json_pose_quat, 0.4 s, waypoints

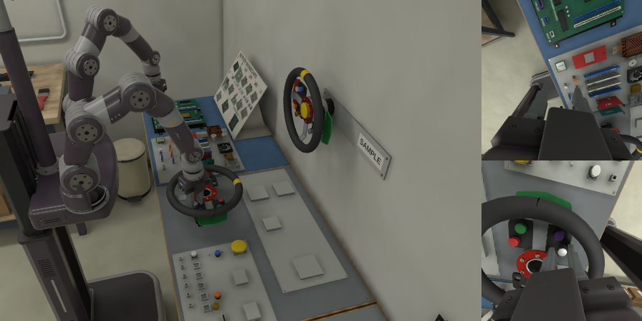R 396 -148 970, 0 0 -100, -93 -38 0, 24. L 333 393 1063, 1 0 -100, 87 -50 1, 46. Base. Camera 247 -1178 1951, 23 76 -61, 96 -28 2
{"right": {"position": [0.396, -0.148, 0.970], "rotation": [0.001, -0.830, 0.558, 0.000], "gripper": 0.024}, "left": {"position": [0.333, 0.393, 1.063], "rotation": [0.001, 0.866, 0.499, 0.004], "gripper": 0.046}, "base": [0.000, 0.000, 0.000]}

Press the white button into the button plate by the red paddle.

{"right": {"position": [0.395, -0.151, 0.993], "rotation": [0.000, -0.833, 0.554, 0.001]}}
